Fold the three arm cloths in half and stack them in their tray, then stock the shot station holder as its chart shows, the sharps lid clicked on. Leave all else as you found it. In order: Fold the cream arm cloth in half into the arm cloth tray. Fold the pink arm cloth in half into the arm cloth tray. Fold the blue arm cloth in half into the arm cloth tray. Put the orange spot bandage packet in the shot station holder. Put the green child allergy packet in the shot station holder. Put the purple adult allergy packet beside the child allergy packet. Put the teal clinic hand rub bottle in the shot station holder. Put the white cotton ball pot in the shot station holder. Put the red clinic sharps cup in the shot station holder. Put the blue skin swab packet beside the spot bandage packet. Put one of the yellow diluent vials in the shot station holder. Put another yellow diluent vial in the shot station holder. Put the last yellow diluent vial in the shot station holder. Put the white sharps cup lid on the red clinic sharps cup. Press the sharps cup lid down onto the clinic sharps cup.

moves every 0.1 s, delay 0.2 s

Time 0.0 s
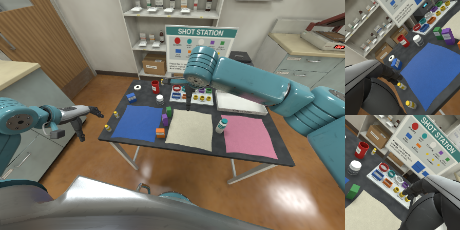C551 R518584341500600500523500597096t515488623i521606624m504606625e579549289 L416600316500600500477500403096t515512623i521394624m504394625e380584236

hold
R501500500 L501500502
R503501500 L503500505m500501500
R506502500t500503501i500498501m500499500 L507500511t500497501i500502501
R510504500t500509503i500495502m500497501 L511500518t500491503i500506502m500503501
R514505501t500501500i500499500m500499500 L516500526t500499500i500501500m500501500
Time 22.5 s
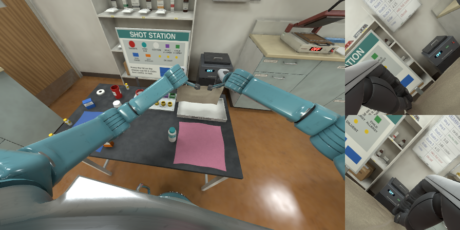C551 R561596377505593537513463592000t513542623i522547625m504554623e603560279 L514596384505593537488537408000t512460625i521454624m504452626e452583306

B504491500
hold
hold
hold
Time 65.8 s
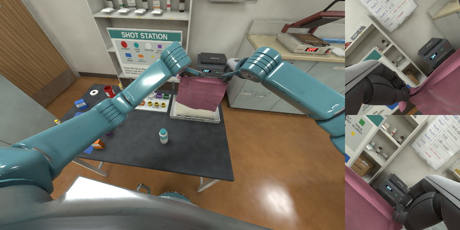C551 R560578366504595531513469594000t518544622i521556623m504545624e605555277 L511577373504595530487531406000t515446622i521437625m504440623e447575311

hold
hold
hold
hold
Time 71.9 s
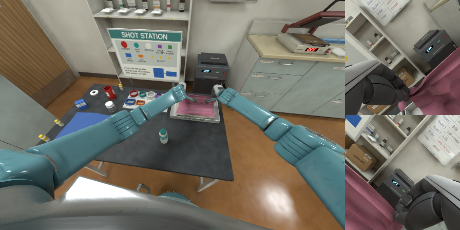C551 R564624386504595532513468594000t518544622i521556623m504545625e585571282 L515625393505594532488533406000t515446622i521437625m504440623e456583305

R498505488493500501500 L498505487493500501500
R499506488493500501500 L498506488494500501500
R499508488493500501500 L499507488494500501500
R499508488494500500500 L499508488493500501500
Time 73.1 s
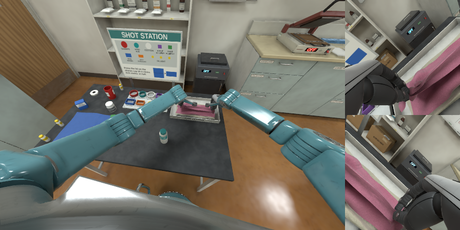C551 R562633371501600506513494599000t518544622i521556623m504545625e589572280 L513633378501600506486506401000t515446622i521437625m504440623e453585304

R500504497497500500500 L500505498
L500503499499500500500
R500501499 Lt505478486i499519492
Lt506478487
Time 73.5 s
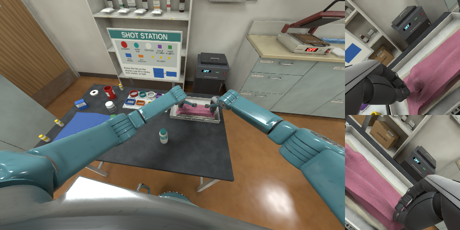C551 R562636369500600500514500599000t518544622i521556623m504545625e588572280 L513636376500600500486500401000t514441620i522441624m504440623e454585303

R500501500 Lt506479487
Lt505486488i497512495m501506498
R500500500
R500500500
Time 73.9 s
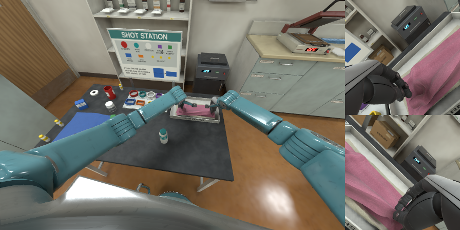C551 R562636369500600500514500599000t518544622i521556623m504545625e589572280 L513636376500600500486500401000t514438619i524447622m504439623e454585303

R500501500 Lt504490493i498508496m501504499
R500502500 Lt500517506i500491504m500496503
R500504501501500500500 Lt500517506i500495505m500500503
R500506501 Lt500516505
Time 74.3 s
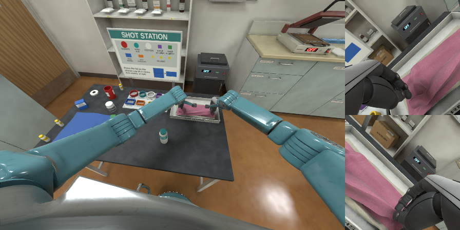C551 R562636369500600500514500599000t518544622i521556623m504545625e588573280 L513636376500600500486500401000t514441618i522449622m504440623e454585303

R500508502502500500500 Li501501502m500503501
R500508503 Lt501507502i501503500m500505500
R501508504502500499500 Li500504499m500506500
R501507506 Lt501500500i499503499m500506499
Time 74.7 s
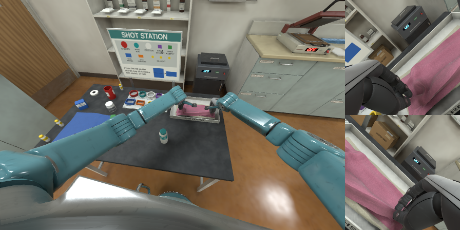C551 R562639370500600502514498599000t518544622i521556623m504545625e587574280 L513636376500600500486500401000t513456623i523445627m504441626e454585303

R501506506502500500500 Lt501500500i499502499
R501504506 Lt502490495i498510496m501504497
R500504505 Lt504477489i497518492m501507496
R500502504
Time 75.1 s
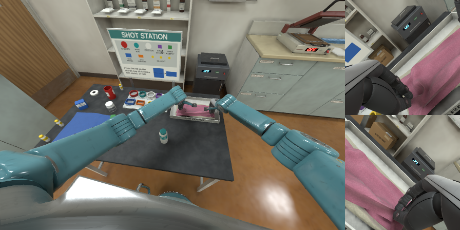C551 R562642372500600505514495599000t518544622i521556623m504545625e585575280 L513636376500600500486500401000t514457623i522449626m504447625e454585303

Rt501520490i499488495m500495495 Lt503488495i499511496m500503499
R500500501t499502498i500500499m500509500 Lt503497498i502505498m500501500
Rt498484502i500511502m500520501 Lt502504500i501500500m500498500
Rt498479503i501513502m500523502 Lt501503500m500499500
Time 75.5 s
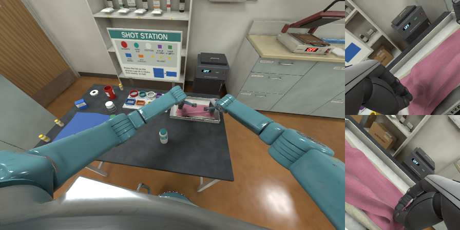C551 R562643373500600505514495599000t517544622i520557623m503546624e583575281 L513636376500600500486500401000t512454622i522452625m504448624e454585303

Rt498480503i501511502m501516501 Li500497501
Rt499491501
Ri500501500
hold
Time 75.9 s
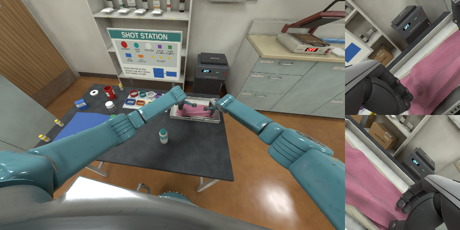C551 R562643374500600505514495599030t515525624i521570625m504569625e582575281 L513636376500600500486500401000t512459622i522452625m504446624e454585303

Li500499500
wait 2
R500498500 L500499500i501497501
R500495500 Lt502501500i502493502m500499500
R500491499499499500500 L500497501t501507501i501490502m500495501
R500487498498499500500 L500495501t501506501i501492501m500496501
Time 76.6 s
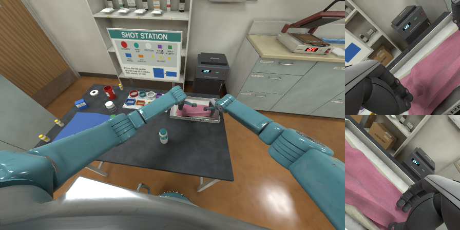C551 R562643374500600505513495599031t515523624i521570625m505570625e582575281 L513636376500600500486500401000t512459622i522453624m504446624e454585303

R501483498497500500500 L500493501t501509501i500486501m500492501
R500480497497500500500 L500492501t501502501i500489502m500498500
R499479495 L500488499t501506501i499488500m500494500
R499479492499500500500 L499486496500500501500t501509501i499489499m500491500
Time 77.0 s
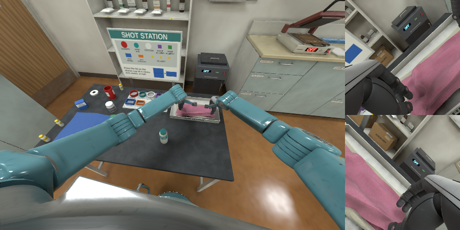C551 R562637373500600503513497599031t515523624i521570625m505570625e585573281 L513634376500600500486500401008t513466623i523445627m504441625e453585304

R499481488 L499484493
R499482487499500500500 L499483492i499496499
R499485489e514493496 L499485492t501502500
R498487491 L499488494
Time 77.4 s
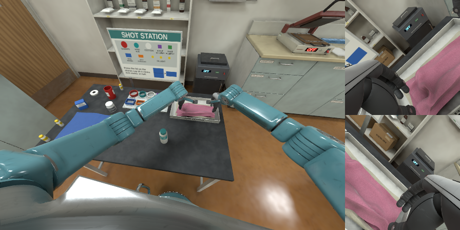C551 R562630370500600501513499599031t515523624i521570625m505570625e591570280 L512630375500600500486500401025t514473624i522432626m504433625e452585304

R499492494 L500492496
R499495496 L500494497
hold
hold
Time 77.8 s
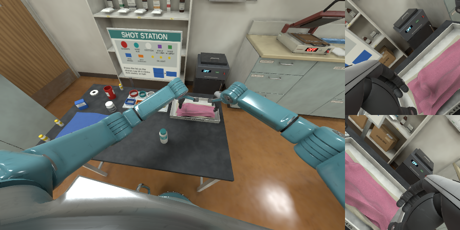C551 R561623366500600500513500599031t515523624i521570625m505570625e595568278 L512623372500600500486500401031t515476624i521430626m504430626e450585304

hold
R500500500
R500499500 L501499500
Re503504501 Le499504504
R500499500e505508502 L500499500e498509506
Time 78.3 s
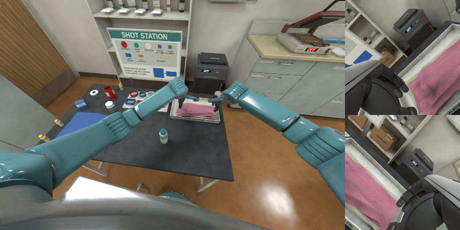C551 R561623365500600500513500599031t515523624i521570625m505570625e596568278 L512623372500600500486500401031t515476624i521430626m504430626e450585304

Re507510503 Le498513506
Re507510503 Le499514507
Re507512504 Le500515508
Re507513505 Le500516509
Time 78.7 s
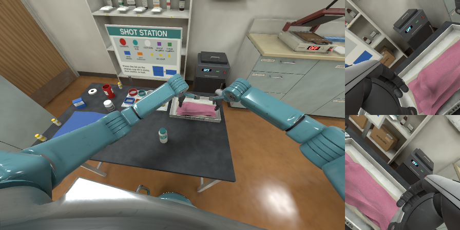C551 R560619362500600500513500599031t515523624i521570625m505570625e596567276 L511619369500600500486500401031t515476624i521430626m504430626e448584303

Re507513505 Le500516509
Re507514505 Le501516509
Re507513506 Le502516510
Re506513506 Le502516510
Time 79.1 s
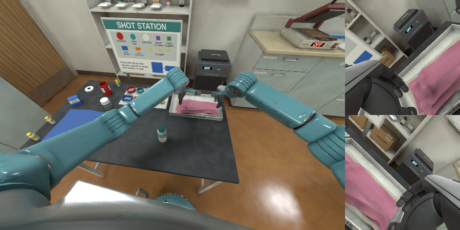C552 R561611359500600500513500599031t515523624i521570625m505570625e600564275 L512611366500600500486500401031t515476624i521430626m504430626e449583304

Re505512506 Le502514509
R500500500e504510505 L500500500e502511508
R500501500e503508504 Le502509506
Re502506503 L500501500e502507505
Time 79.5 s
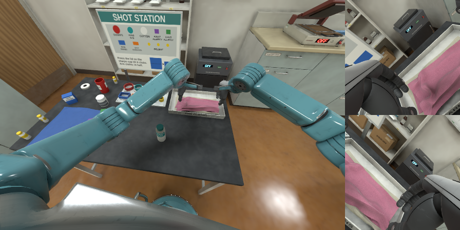C551 R560602357500600500513500599031t515523624i521570625m505570625e602561275 L511602364500600500486500401031t515476624i521430626m504430626e449581306

Le501504503
hold
hold
hold
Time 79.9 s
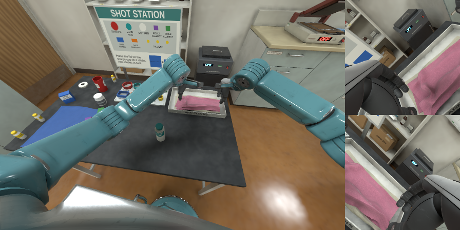C551 R555601351500600500513500599031t515523624i521570625m505570625e598562270 L506601358500600500486500401031t515476624i521430626m504430626e444583302

hold
R500503501 L501502501
R500504501t500499500i500501500m499501500 L501504502t500501501i500499500m500498500e497498502
R500507502 L501507503
R499510504t500498500i500502500m500502500 L500510504t500502500i500498500m500498500
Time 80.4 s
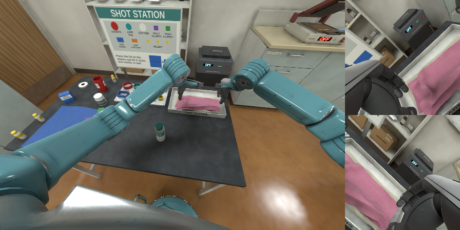C551 R555601351500600500513500599031t515523624i521570625m505570625e598562270 L506601358500600500486500401031t515476624i521430626m504430626e444583302

R499514506t500498500i500502500 L501513505m500498500
R499516507t500497500i500502500m500502500 L502516506500499499500m500499500
R500518507i500502500m500502500 L502518507t500503500i500498500m500498500
R499518507t500498500i500502500m500502500 L502519506t500502500
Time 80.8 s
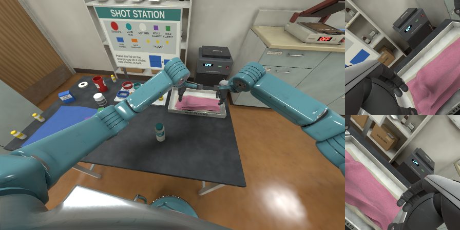C551 R555605353500600500513500599035t515522624i521572625m504572626e597564271 L507605359500600500486500401035t515478625i521428626m504428626e444583302

R500519506t500498500i500502500m500502500 L502518506t500503500i500497500m500498500
R500519505500501500500 L501518505
R500519504 L501519504500500500500
R500518504 L501519504
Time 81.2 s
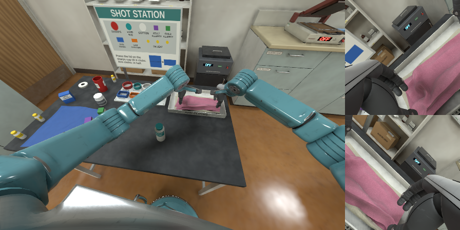C551 R555612356500600500513500599040t515519624i521574625m504574626e594567271 L508612362500600500487500401039t515480624i521426626m504426626e445585300

R501515508 L501516508
R501513511 L501512511
R501510512 L501508512
R502507510 L501507510
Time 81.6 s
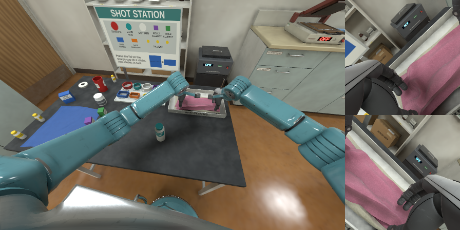C551 R555620358500600500514500599041t515519624i521575625m504575626e591570272 L508620364500600500487500401041t515482624i521425626m504425626e446586299

R501504507 L501505507
R500502505 L501503505
R500501502
hold
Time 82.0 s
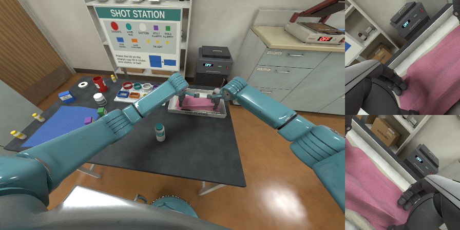C551 R556623362500600500514500599041t515519624i521575625m504575626e588571274 L509623368500600500487500401042t515482624i521425626m504425626e448585300

hold
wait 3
R500501500 L500501500
hold
R500501500 L500502500
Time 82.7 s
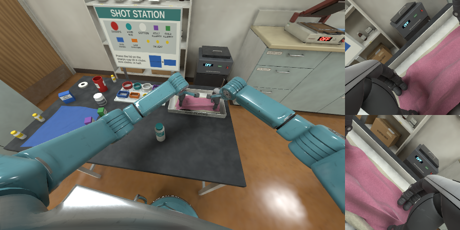C551 R556623363500600500514500599041t515519624i521575625m504575626e587571274 L509623369500600500487500401042t515482624i521425626m504425626e448585300

R500501500
R500502500 L500502500
hold
L500502500
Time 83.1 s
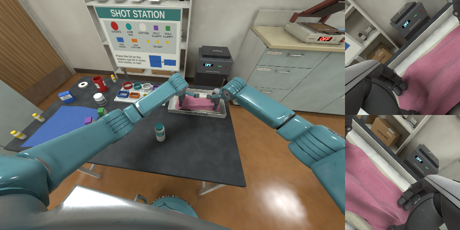C551 R556623363500600500514500599041t515519624i521575625m504575626e587571274 L509623369500600500487500401042t515482624i521425626m504425626e448585300

R500501500
Lm501499500
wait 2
Lm500499500
Rt501498500i500502500m500503499 Lt500502500i500498499m500497500
R500500502 L500501501i500497499m500496500
R500501503t500498500i500502500m500503500 L500501502t501503500
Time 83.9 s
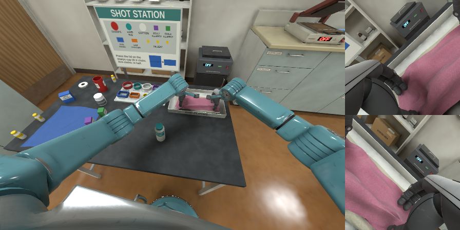C551 R556624363500600500514500599041t515519624i521575625m504575625e587571274 L509624369500600500487500401042t515482624i521425626m505425625e448585300

R500501503t500497500i500503500m500505500 L500501503t501505500i500497500m500494500
R501500503t500497500m500503501 L500501503
R501500503t500495500i500505500m500505501 L501500503t500506500i500496500m499493500
R500501503t500497500 L501500503t500505500m499494501
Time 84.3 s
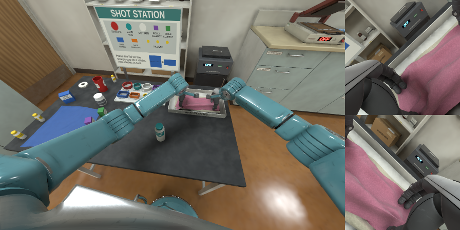C551 R556624364500600500514500599048t515516624i521578625m504579625e586571274 L509624370500600500487500401049t515485624i521421625m505421625e449585300

R500501503t500496500i500505500m500506500 L501501503t500507500i500496501m499492501
Rt500498500i500502500m500504500 L500501503t500503500i500497500
R501501503t500495500i500504500m500507500 L500501503t500503500i500496500m500493500
Rt500497500i500502500m500505500 L500501503t500503500m500493500
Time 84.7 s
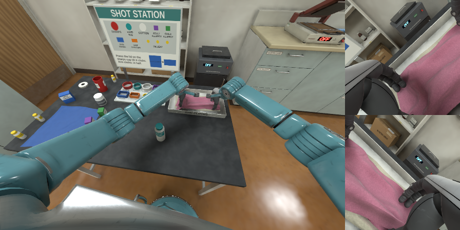C551 R556624365500600500514500599057t515512624i521583625m504584625e585571275 L509624371500600500487500401061t515491624i521417626m504414625e449584300

R500501503t500495500i500505500m500508500 L500502503i500496500m500493500
R500501503t500497500i500502500m500505500 L500501503t500503500i500497500
R501501503t500495500i500504500m500507500 L500501503t500503500i500496500m501494500
R501501503t500497500 L501501503t500503500i500497500
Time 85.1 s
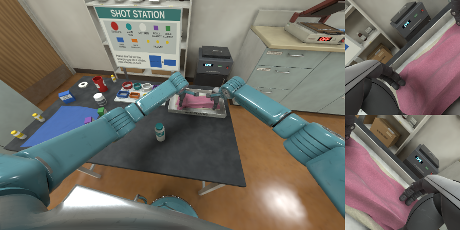C551 R556624366500600500514500599066t515507624i521587625m504590625e585570276 L509624372500600500487500401069t515494624i521412625m504408625e450583301

R500501503t500495500i500505500m500507500 L501501503t500504500i500496500m501495500
R500501503i500502500m500505500 Li500497500m500496500
R500501503t500495500i500504500m500506500 L500501503t500504500i500496500m500495500
R501501503 L500501503t500504500i500497500
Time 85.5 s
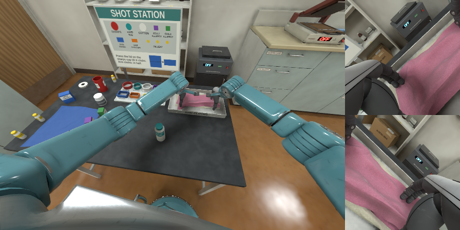C551 R556624367500600500514500599076t515503624i522592625m504596625e584570276 L509624373500600500487500401077t515498624i521408625m505403625e451583301

R501501503t500495500i500504500m500506500 L501501503t500504500i500496500m500496500
Rm500504500 L501501502t500503500
R500501501 L500501502
R500501501m500500501 L500501501m499500501
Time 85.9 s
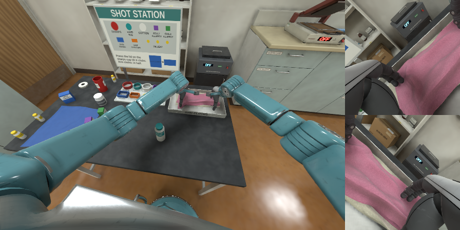C551 R557624368500600500514500599087t515497624i522597625m504601625e582570277 L510624374500600500487500401086t515503624i521403625m505399625e452582301

Rm500499501
Rm500498501 Lm499501501
Lm500502500
R500501500m500498500 L500501500t500499500i500501500m500499500
R500499500m500497500 L500499500t500494501i500504501m500501500
R500495500 L500495500t500490501i500506501m500503500
R500490500m500497500 L499490500i500506501m500504500
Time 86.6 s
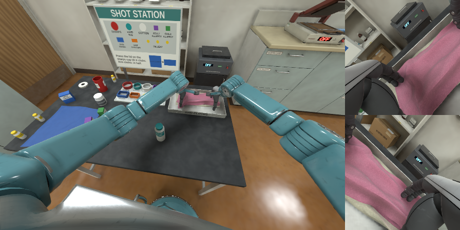C551 R557624368500600500514500599088t515496624i522597625m504600625e582570277 L510624375500600500487500401088t515504624i521403625m504400625e452582301

R500487500 L500487500t500496500i500503500
R500487500 L500486500t500508499i500495499m500501500
R500488500m500501500 L500488501
R500491500m500501500 L500492501i500495499
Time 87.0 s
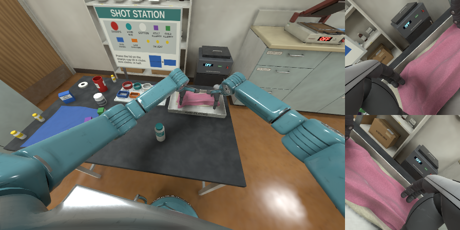C551 R556621368500600500514500599087t515496624i522597625m504597625e583568277 L509621374500600500487500401074t515495625i521409626m504403625e451581302

L500496500
R500499500
hold
L500500500
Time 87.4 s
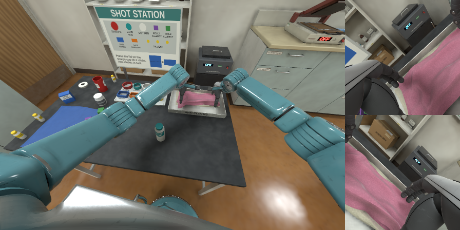C551 R556617368500600500514500599087t515496624i522597625m504598625e584567277 L510617375500600500487500401085t515503624i521403625m504403625e451580303

hold
Rt500503500i500497500m500497500 Lt500497500i500504500m500503500
Rt500509500i500491500m500492500 L500500500500501500500t500492500i500509500m500509500
Rt500512500i500488500m500488500 Lt500488500i500513500m500512500
R500500501t500511500i500488500m500488500 L499500501500502500500t500489500i500512500m500512500
Rt500511500i500488500m500488500 L499500502500503500500t500491500i500506500m500505500
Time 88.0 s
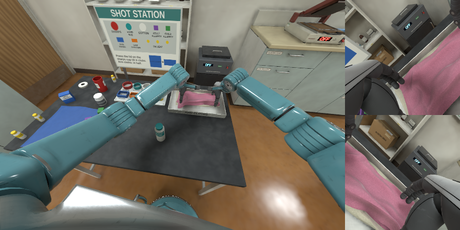C551 R557617368500600500514500599079t515499624i521593625m504594625e584567277 L510617375500600500487500401078t515500625i521407625m504407625e451579303

Rt500509500i500495500m500495500 L499500502500504500500t500497500i500504500m500505500
Rt500503500i500496500m500495500 L499500502500504500500t500497500m500503500
R500500501501500500500t500503500 L499500502501505500500t500494500i500506500m500503500
Ri500497500m500498500 L498500503501505500500t500499500i500501500m500501500
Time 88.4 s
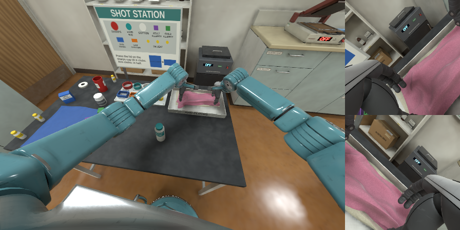C551 R556617368500600500514500599051t515513625i521579625m504580625e583567277 L509617375500600500483500402055t515488625i521418625m504417625e451579303

Rt501512499i499491499m500496499 L498501502500505500500i500499500
R500500501t500502500i500498500m500499500 L499500502500504500500
Rt500498500i500503500 L499500502500504500500
R500500501 L499500503500505500500
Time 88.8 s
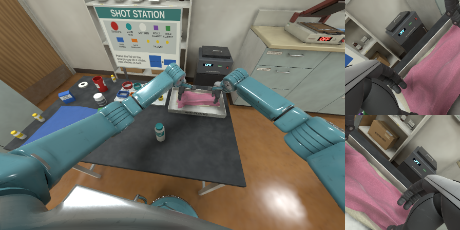C551 R556617369500600501514499599038t515521624i521572625m504576625e584567277 L509617376500600500475500403051t515487625i521421625m504420625e449579303

R501500501501499500500 L499500503501505500500
Rt500499500 L498500502501505500500
R500500501 L498500502500504500500
L499500502500504499500
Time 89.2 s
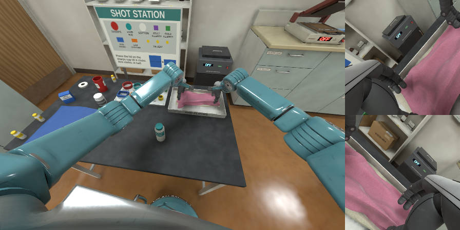C551 R557617369500600501513499599045t515517624i521577625m504577625e583567277 L508617377500600501469501405052t515487625i521420625m504420625e448579304

R500500501 L499500502500505499500
L499500502500505500500
R500500501 L499500502501505500500
R500500501501500500500 L499500502501505500500
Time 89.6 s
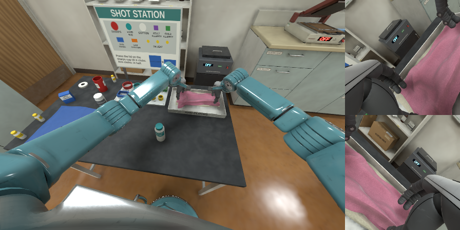C551 R557617369500600502513498599045t515517624i521577625m504577625e583567278 L507617378501600501462501407052t515487625i521420625m504420625e447579304

R500500501 L498500502500504500500
L498500503500504500500
R500500501 L499500502500504500500
L499500502500504500500
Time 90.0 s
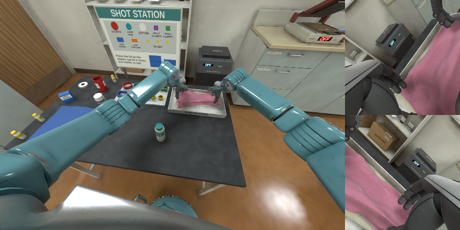C551 R557617370500600502513498599045t515517624i521577625m504577625e583567277 L507617379501600502457502410052t515487625i521420625m504420625e446578304

hold
L500500501500501500500
L500501500
hold
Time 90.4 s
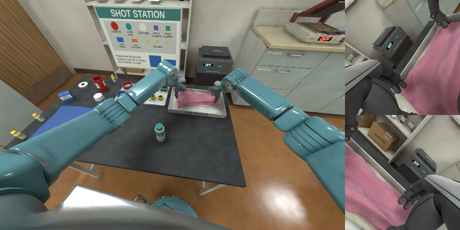C551 R557617370500600502513498599045t515517624i521577625m504577625e583567278 L507617380501600502452502412052t515487625i521420625m504420625e446578305

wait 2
R501501500 L500501500
R501503501 L499503500
R501506502 L499506499501501500500
R500508503 L499508499
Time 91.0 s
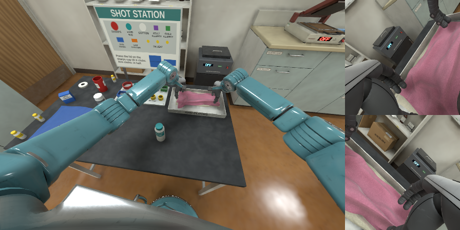C551 R557617370500600502513498599045t515517624i521577625m504577625e583567278 L507617380501600502452502412052t515487625i521420625m504420625e446578305

R500508505 L500508499
R501508507 L501508499
R501507507501501500500 L501508499
R501506507 L500507500
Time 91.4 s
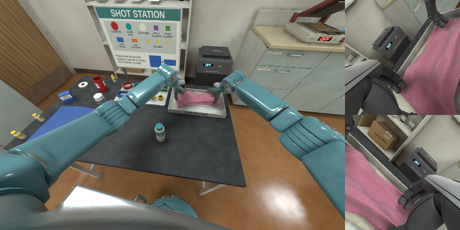C551 R557620371500600502513498599045t515517624i521577625m504577625e581568278 L506620379501600503451503413052t515487625i521420625m504420625e445579304

R500505505500500500500 L500504500
R500503504 L500502500
R500501502 L500501500
hold
